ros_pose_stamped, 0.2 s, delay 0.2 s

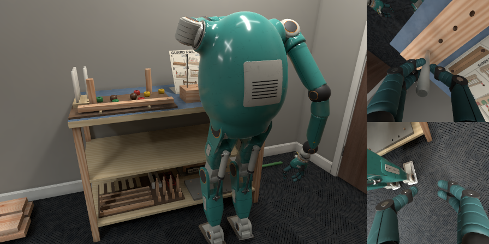R -99 -324 413, 30 13 -94, -24 -95 -21, 39, tips 0 -29 145, 12 28 147, -12 28 147. L 327 -239 1013, 0 0 -100, 72 70 0, 4, tips 0 11 146, 12 -12 147, -12 -9 147. Base. Camera -1063 612 1237, 89 -28 -37, -31 -95 -1
right_pose: {position: {x: -0.0992, y: -0.3241, z: 0.4133}, orientation: {x: -0.976, y: 0.138, z: -0.142, w: 0.087}}
right_gripper: {position: 0.0395}
right_thumb: {thumb_x: 0.0000, thumb_y: -0.0288, thumb_z: 0.1455}
right_index: {index_x: 0.0115, index_y: 0.0277, index_z: 0.1467}
right_middle: {middle_x: -0.0115, middle_y: 0.0277, middle_z: 0.1467}
left_pose: {position: {x: 0.3268, y: -0.2391, z: 1.0134}, orientation: {x: -0.390, y: -0.921, z: 0.001, w: 0.002}}
left_gripper: {position: 0.0042}
left_thumb: {thumb_x: 0.0000, thumb_y: 0.0105, thumb_z: 0.1459}
left_index: {index_x: 0.0115, index_y: -0.0124, index_z: 0.1473}
left_middle: {middle_x: -0.0115, middle_y: -0.0092, middle_z: 0.1465}
base: {forward: 0.0000, left: 0.0000, turn_left: 0.000}

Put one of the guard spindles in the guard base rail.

right_gripper: {position: 0.0397}
right_thumb: {thumb_x: 0.0000, thumb_y: -0.0285, thumb_z: 0.1452}
right_index: {index_x: 0.0115, index_y: 0.0280, index_z: 0.1462}
right_middle: {middle_x: -0.0115, middle_y: 0.0280, middle_z: 0.1462}
left_pose: {position: {x: 0.3298, y: -0.2375, z: 1.0033}, orientation: {x: -0.390, y: -0.921, z: 0.013, w: 0.013}}
left_gripper: {position: 0.0000}
left_thumb: {thumb_x: 0.0000, thumb_y: 0.0023, thumb_z: 0.1426}
left_index: {index_x: 0.0115, index_y: -0.0032, index_z: 0.1440}
left_middle: {middle_x: -0.0115, middle_y: -0.0060, middle_z: 0.1454}
